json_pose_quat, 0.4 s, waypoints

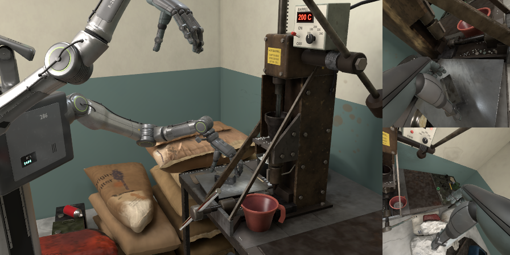R 705 48 730, 0 0 -100, 100 0 0, 114, tips 18 -13 147, 25 124 148, 5 125 149, -15 125 145, -33 123 122. L 672 586 98, -1 0 -100, -100 4 1, 114, tips 18 11 147, 25 -122 149, 5 -123 149, -15 -124 145, -33 -122 123. Camera 1165 -909 817, -39 87 -30, 92 40 -3
{"right": {"position": [0.705, 0.048, 0.730], "rotation": [0.000, -0.707, -0.707, 0.002], "gripper": 0.114, "thumb": [0.018, -0.013, 0.147], "index": [0.025, 0.124, 0.148], "middle": [0.005, 0.125, 0.149], "ring": [-0.015, 0.125, 0.145], "little": [-0.033, 0.123, 0.122]}, "left": {"position": [0.672, 0.586, 0.098], "rotation": [0.002, 0.693, -0.721, -0.004], "gripper": 0.114, "thumb": [0.018, 0.011, 0.147], "index": [0.025, -0.122, 0.149], "middle": [0.005, -0.123, 0.149], "ring": [-0.015, -0.124, 0.145], "little": [-0.033, -0.122, 0.123]}}

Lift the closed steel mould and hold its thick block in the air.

{"right": {"position": [0.705, 0.047, 0.731], "rotation": [0.000, -0.707, -0.707, 0.001]}, "left": {"position": [0.671, 0.586, 0.078], "rotation": [0.001, 0.693, -0.721, -0.004], "index": [0.025, -0.123, 0.149], "ring": [-0.015, -0.123, 0.145]}}
